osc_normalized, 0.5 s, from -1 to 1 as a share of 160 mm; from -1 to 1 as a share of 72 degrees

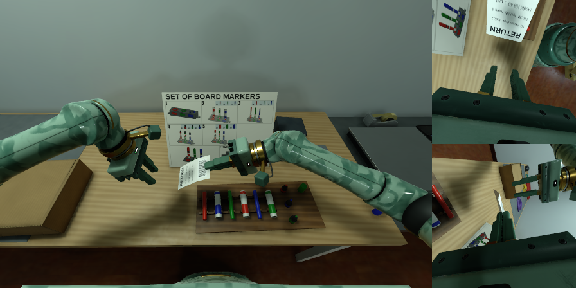R 392 17 216, -4 93 -38, -1 38 93, 0. L 374 178 201, 1 -26 -97, -100 -4 0, 28. Base. Head 0 50. Camera 131 0 624, 64 0 -77, 0 -100 0

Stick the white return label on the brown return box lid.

[0.000, 0.000, 0.000, 0.000, 0.000, 0.000, 1.00, 0.000, 0.000, 0.000, 0.000, 0.000, 0.000, 0.50, 0.000, 0.102, 0.000, 0.000, 0.000]
